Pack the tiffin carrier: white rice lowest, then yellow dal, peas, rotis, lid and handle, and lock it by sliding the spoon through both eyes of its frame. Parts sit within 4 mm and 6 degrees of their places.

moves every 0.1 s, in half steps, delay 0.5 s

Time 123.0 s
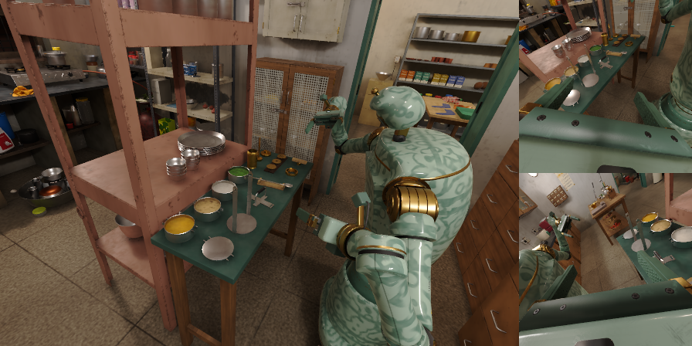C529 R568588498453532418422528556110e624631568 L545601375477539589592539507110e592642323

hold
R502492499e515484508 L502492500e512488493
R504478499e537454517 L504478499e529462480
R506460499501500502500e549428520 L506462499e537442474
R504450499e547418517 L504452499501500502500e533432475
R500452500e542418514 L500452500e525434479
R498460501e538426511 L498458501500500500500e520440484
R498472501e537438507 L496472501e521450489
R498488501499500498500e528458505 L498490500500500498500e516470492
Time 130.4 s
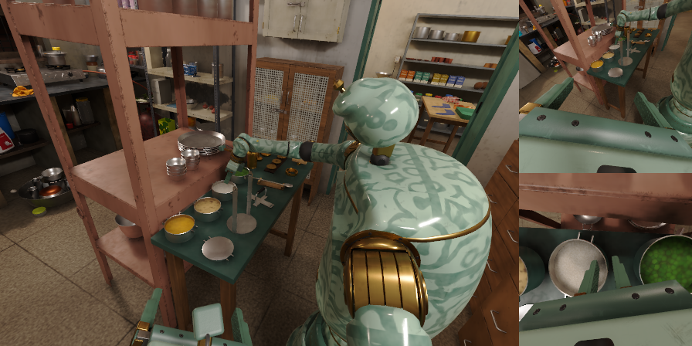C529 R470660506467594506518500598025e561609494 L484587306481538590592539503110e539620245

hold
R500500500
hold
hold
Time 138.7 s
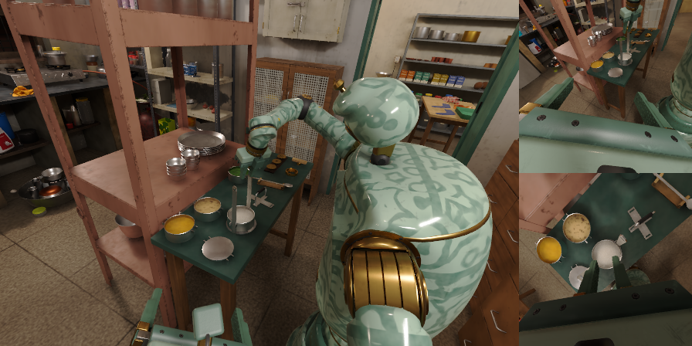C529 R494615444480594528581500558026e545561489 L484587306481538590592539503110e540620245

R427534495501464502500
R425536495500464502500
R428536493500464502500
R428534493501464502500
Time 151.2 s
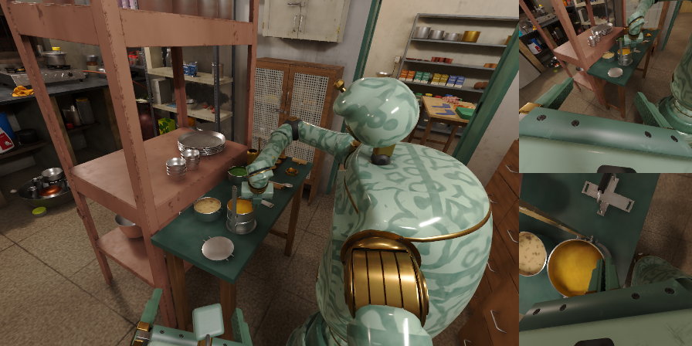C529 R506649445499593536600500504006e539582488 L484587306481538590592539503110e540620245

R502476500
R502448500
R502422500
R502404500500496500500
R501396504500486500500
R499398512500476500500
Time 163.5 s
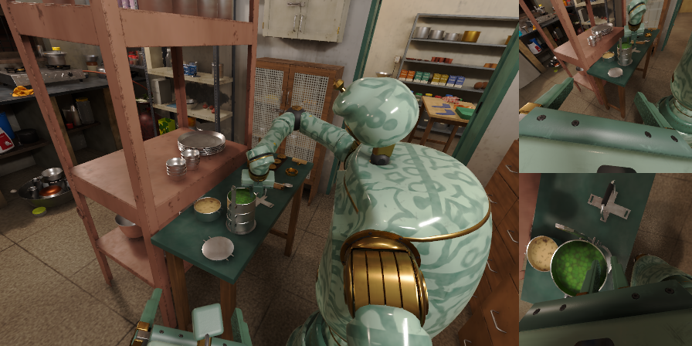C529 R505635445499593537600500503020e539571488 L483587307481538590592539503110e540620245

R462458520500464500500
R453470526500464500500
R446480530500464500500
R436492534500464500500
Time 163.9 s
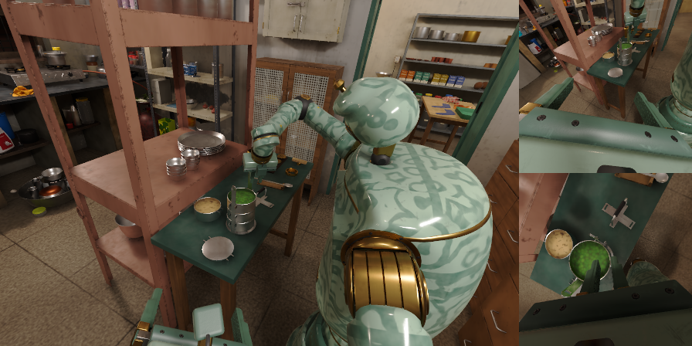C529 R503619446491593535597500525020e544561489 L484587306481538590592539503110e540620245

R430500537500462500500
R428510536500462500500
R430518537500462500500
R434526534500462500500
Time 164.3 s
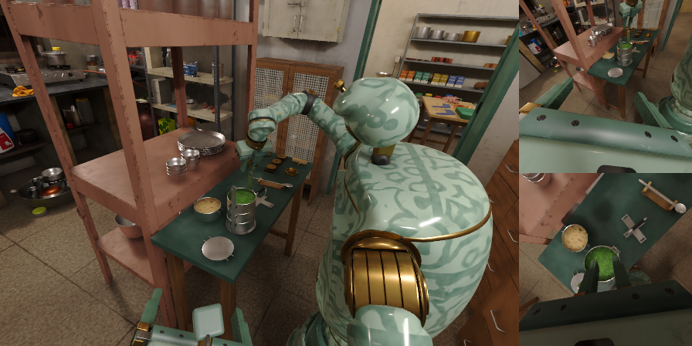C529 R494611451482593531586499551025e549556490 L484587306481538590592539503110e540620245

R439532531502464500500
R446540526500464502500
R451544523500462502500
R460550521500462500500
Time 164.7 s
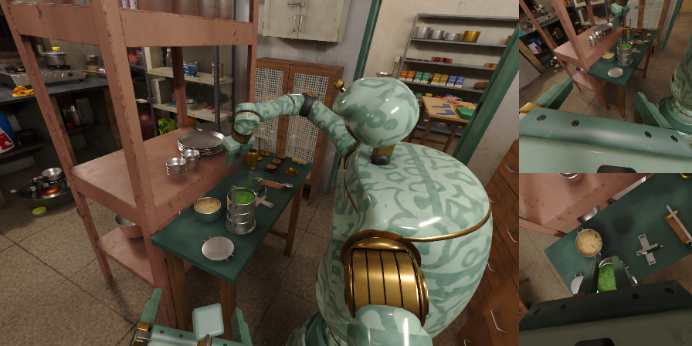C529 R479611459475594524568499573025e549558491 L484587306481538590592539503110e540620245

R465558516500462500500
R472564512500462500500
R479570511500464500500
R484576506500464500500
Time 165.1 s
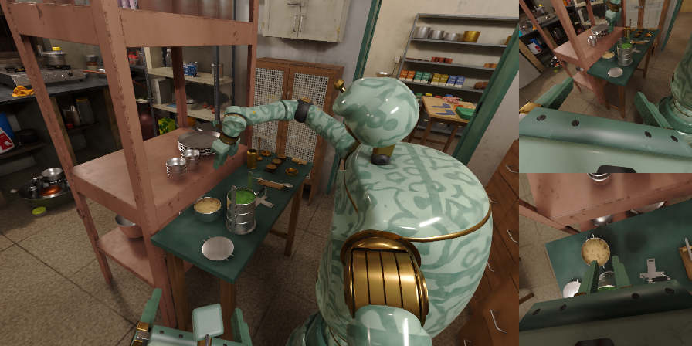C529 R466619465470594516545500589025e546564491 L484587306481538590592539503110e540620245

R491578504500464500500
R496566501500470502500
R500548500500480502500
R502524500500490500500
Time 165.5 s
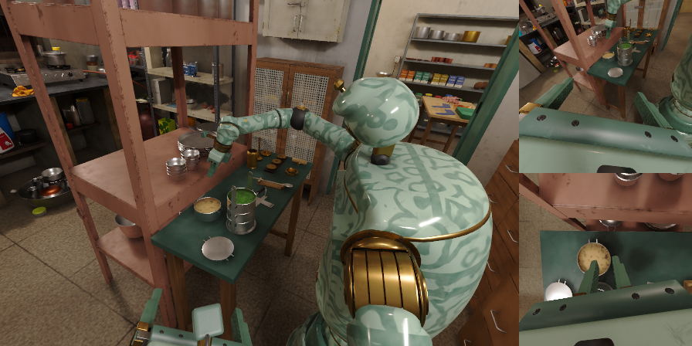C529 R458632469467594507518499598025e544572491 L484587306481538590592539503110e540620245

hold
R500500498
hold
R500502500
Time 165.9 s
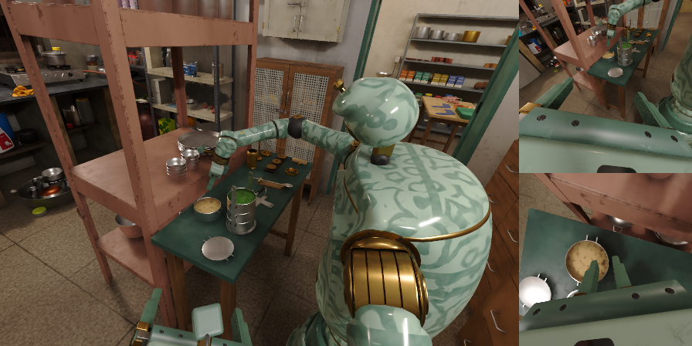C529 R456647470466594498494500600025e543581491 L484587307481538590592539503110e540620245

R500516502
R498532501
R496538501500502500500
R496534501e493512494
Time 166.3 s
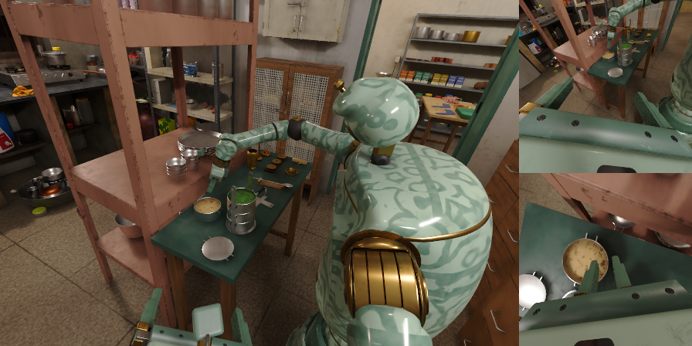C529 R456649470466594497491500600025e543583491 L484587306481538590592539503110e540620245

R498528501e493508494
R498522500
R498518500
R498516500
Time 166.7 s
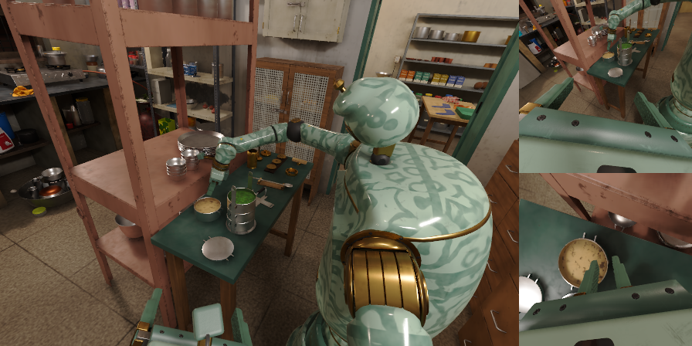C529 R456653470466594497491500600025e542585490 L484587306481538590592539503110e540620245

hold
R500500500
R502498500500500500475
hold
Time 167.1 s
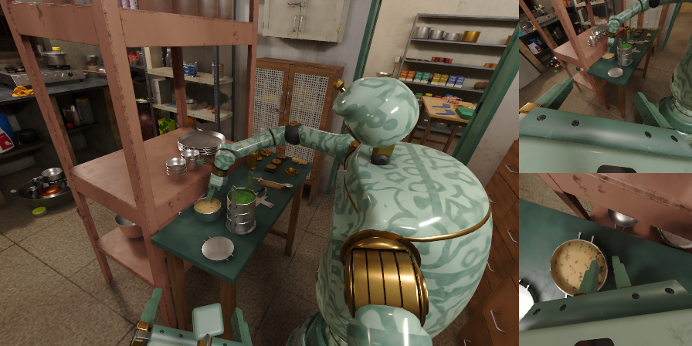C529 R455660470466594498492500600025e541587489 L484587306481538590592539503110e540620245

hold
hold
hold
hold
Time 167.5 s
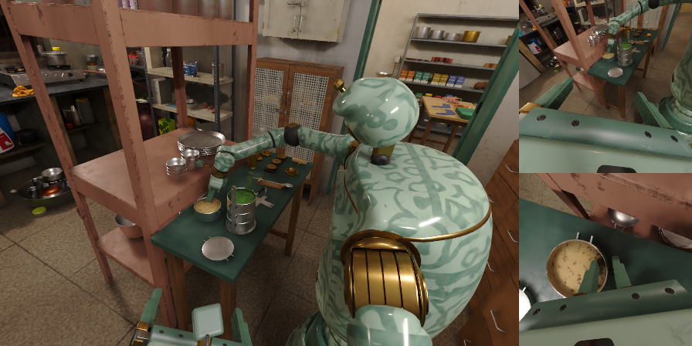C529 R455662470466594498492500600021e540588488 L484587306481538590592539503110e540620245

R502484500498504501500
R504468501498508501500
R508458500500518500500
R515456499500528500500
R515452497500534500500
R517452496498536500500
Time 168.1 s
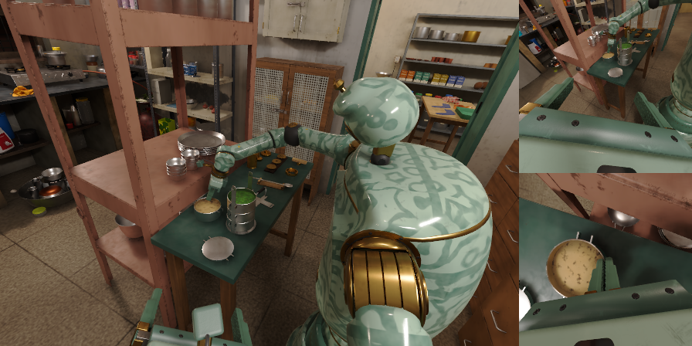C529 R455662470466594498492500600004e540588488 L484587306481538590592539503110e540620245

R517452496498536500500
R517452496498536500500
R518452494500536500500
R516452492500536500500
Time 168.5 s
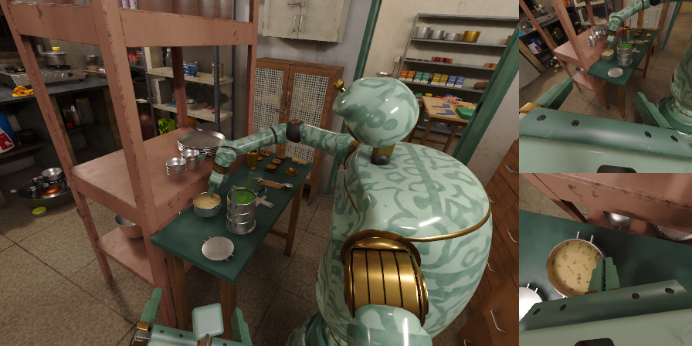C529 R456654470466594502505500600004e542584490 L484587306481538590592539503110e540620245

R517452490498536500500
R519452488498536501500
R520454486500536502500
R523456483500536500500
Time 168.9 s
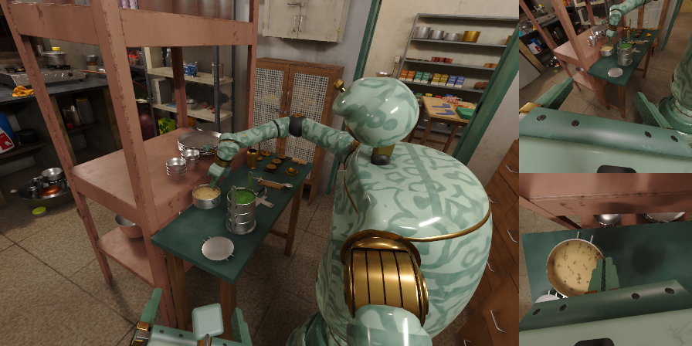C529 R460644470468594511533500595004e543578491 L484587307481538590592539503110e540620245

R523458481498536500500
R526458477498536500500
R528460476500536500500
R529462474500536502500
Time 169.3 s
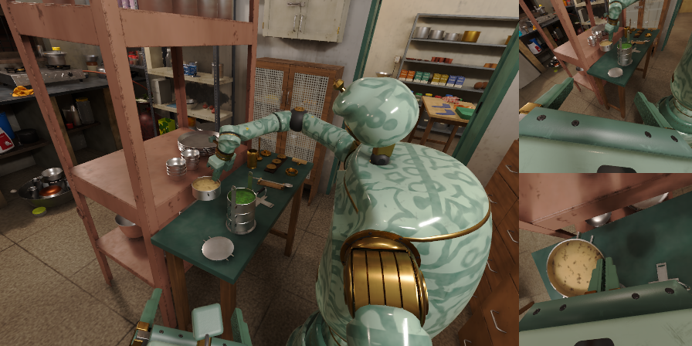C529 R464634468472594519557500582004e543572490 L483587306481538590592539503110e540620245

R529462472498536501500
R532462471498536500500
R535468467500536500500
R535472465500536500500
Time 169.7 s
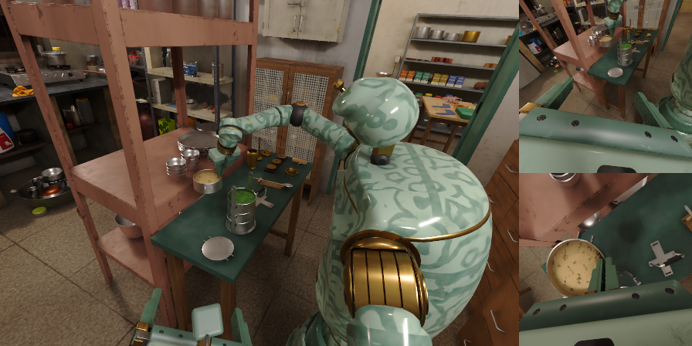C529 R469625464479594526578500563004e541567488 L484587307481538590592539503110e540620245

R537480464498536500500
R537488464498536501500
R532494471500528502500
R523496481500520500500
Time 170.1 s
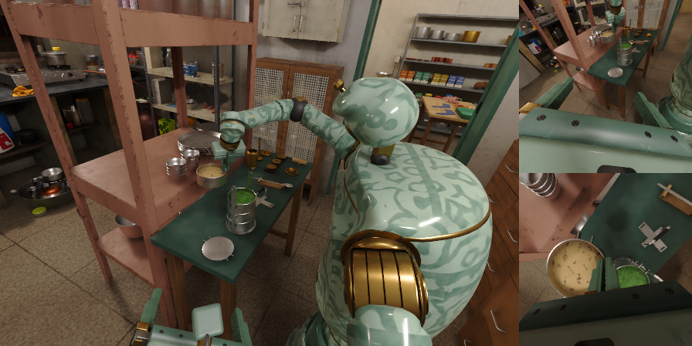C529 R475617458487594531592500539004e540561486 L484587307481538590592539503110e540620245

R513498489500510500500
hold
hold
hold
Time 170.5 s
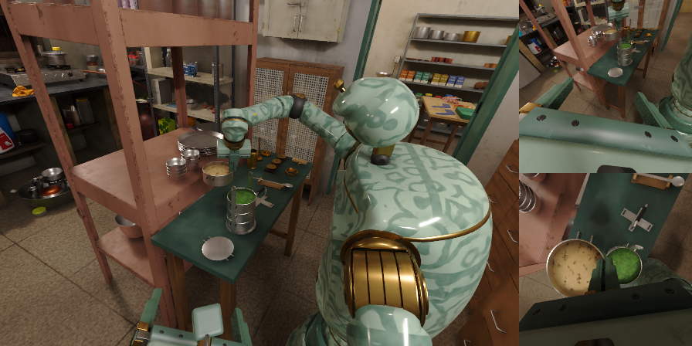C529 R483613450496594533599500512004e537558483 L484587306481538590592539503110e540620245

R522496503
R544492506500502502500
R557492503
R559494495500502500500
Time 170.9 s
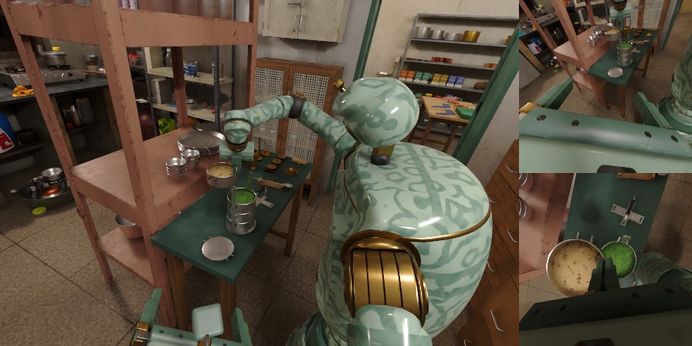C529 R487613448499594534600500503004e537558482 L484587306481538590592539503110e540620245

R555496486
R548500481
R533510483
R519522490
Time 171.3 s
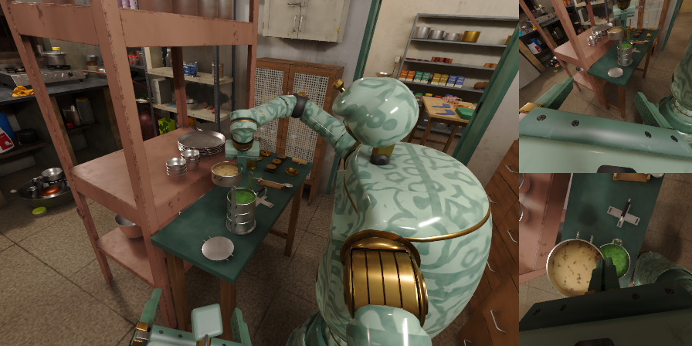C529 R493612449499594534600501502004e539558484 L484587306481538590592539503110e540620245

R507528496
R502530499
R500526498
R500522500
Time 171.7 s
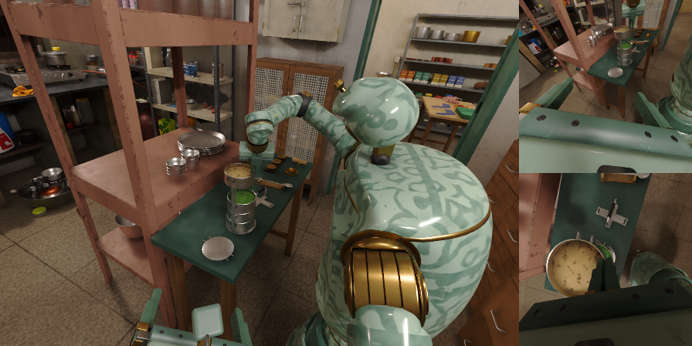C529 R504612446499594534600500502004e544558487 L484587306481538590592539503110e540620245

R500518500
R500518500
R500518500e500506502
R502518500e500508502
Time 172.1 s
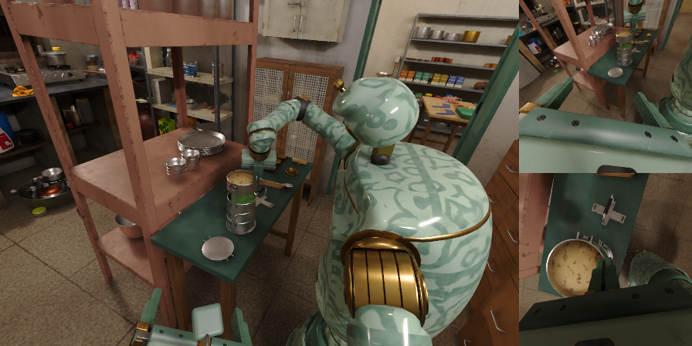C529 R505619445500594534600500502004e543561488 L484587306481538590592539503110e540620245

R502518500e498506500
R500516500e500506502
hold
hold
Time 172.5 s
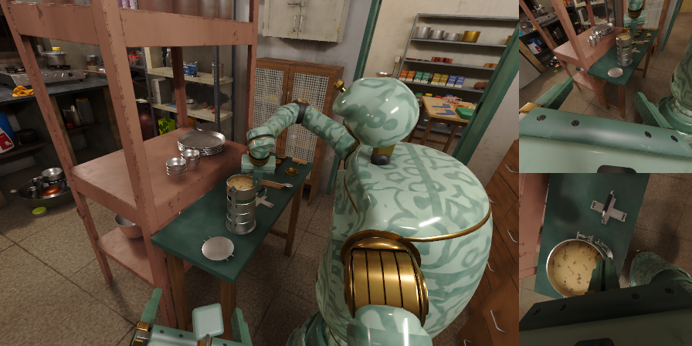C529 R505623445500594534600500502004e542564488 L484587306481538590592539503110e540620245

hold
R500500500500500500517
hold
hold
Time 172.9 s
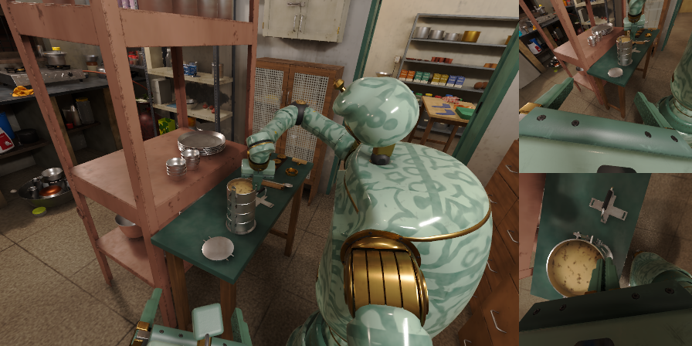C529 R505627445500594534600500502004e542566488 L484587306481538590592539503110e540620245

hold
hold
hold
R502474500
R501446496500494500525
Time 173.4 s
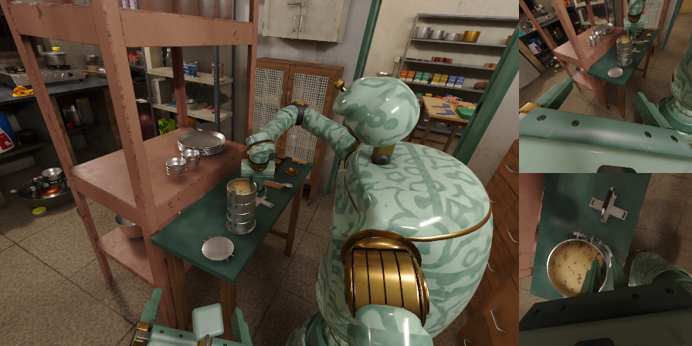C529 R505627445500594534600500502021e541566488 L484587306481538590592539503110e540620245

R497428485501482502500
R491426469503472503500
R482456446504468501500
R474492426502468500500
R469522413502470500500
R468540408502474500500
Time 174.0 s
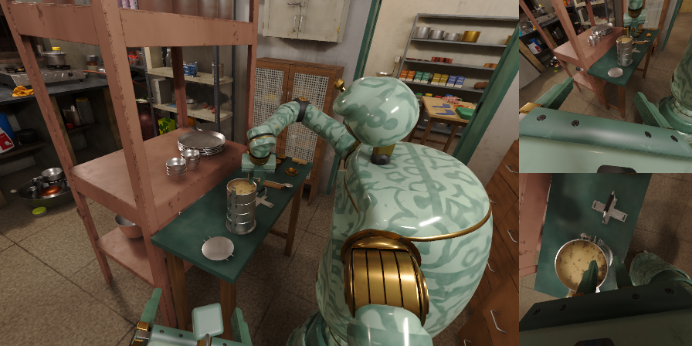C529 R505620444498594534600500505043e542563488 L484587307481538590592539503110e540620245

R468550408501474502500
R468552408501474502500
R471560413501472502500
R474568420501472502500
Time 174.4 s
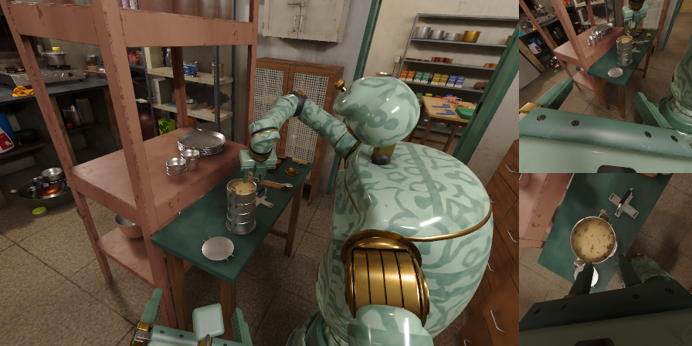C529 R500613431489593534596501529046e536555481 L484587306481538590592539503110e540620245

R475580432501472502500
R480590444501470502500
R487596460501470502500
R490596473501472502500
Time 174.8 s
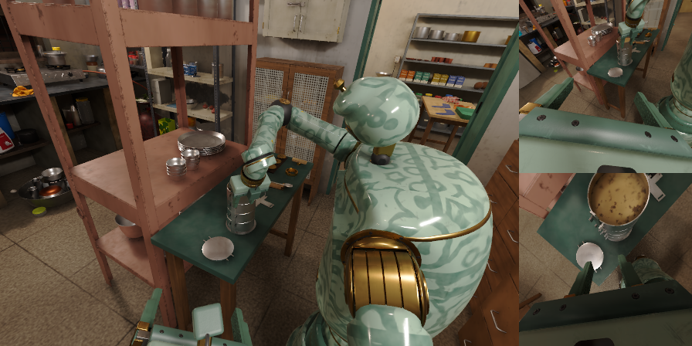C529 R494624411482593533588500547046e522560464 L484587306481538590592539503110e540620245

R495580486500478502500
R499556494500486502500
R500530500e499512498
R500510500500498500500
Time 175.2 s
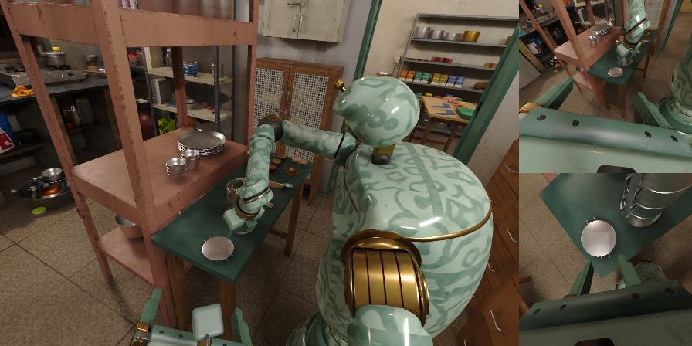C529 R489642397474592530576500565046e514570451 L484587306481538590592539503110e540620245

R500500500
hold
hold
hold
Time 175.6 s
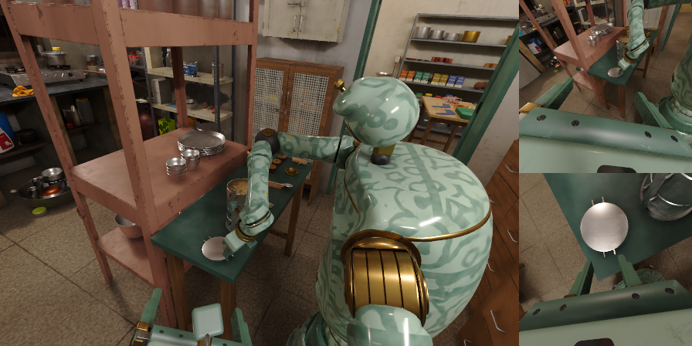C529 R488657394469591527566500575046e512581447 L484587306481538590592539503110e540620245

R501516506
R499532512
R497538514
R497536512e501514502
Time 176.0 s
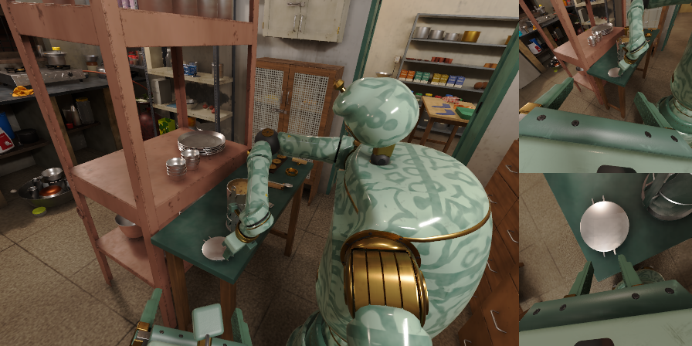C529 R488657394469591527566500575046e512581447 L484587306481538590592539503110e540620245

R498528510e500504498
R499522506e499502496
R499518504
R498514501
